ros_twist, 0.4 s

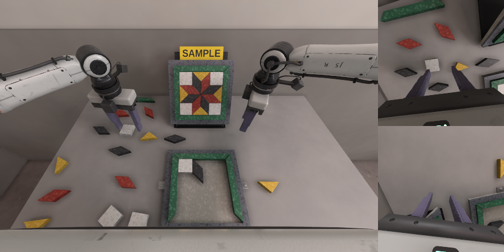R 500 -220 55, 0 0 -100, -93 38 0, 56. L 479 229 56, 0 0 -100, -11 -99 0, 69. Base. Head 0 53. Camera 145 0 497, 61 0 -79, 0 -100 0

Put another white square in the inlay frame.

right_twist: {linear: {x: 0.000, y: 0.000, z: 0.000}, angular: {x: 0.00, y: 0.00, z: 0.00}}
right_gripper: {position: 0.056}
left_twist: {linear: {x: 0.037, y: 0.060, z: -0.014}, angular: {x: 0.01, y: -0.01, z: -0.04}}
left_gripper: {position: 0.069}
cmd_vel: {linear: {x: 0.000, y: 0.000}, angular: {z: 0.000}}
head: {pan: 0.00, tilt: 0.00}
